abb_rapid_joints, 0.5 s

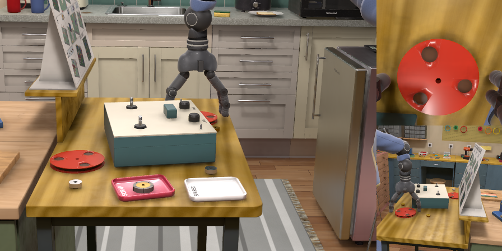R joints 127 45 -127 121 -69 17 -42, 652 -275 32, -1 0 -100, -92 -39 1, 140, tips 0 -82 177, 15 81 179, -15 81 179. Torso joints 548. Base. Camera 355 1443 512, 18 -94 -29, -98 -19 2
MoveAbsJ [126.9,44.7,-127.4,121.1,-69.2,16.8,-42.0], vmax, fine, tool0;
g_MoveTo 140.3;
Set_thumb [0.0,-81.6,176.8];
Set_index [15.2,81.1,178.6];
Set_middle [-15.2,81.1,178.6];
Set_torso [548.1];
Set_base [0.0,0.0,0.0];

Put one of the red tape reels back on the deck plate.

MoveAbsJ [126.1,44.7,-127.8,121.3,-68.4,15.6,-41.8], vmax, fine, tool0;
g_MoveTo 122.5;
Set_thumb [0.0,-78.1,177.6];
Set_index [15.2,77.2,179.1];
Set_middle [-15.2,77.0,179.0];
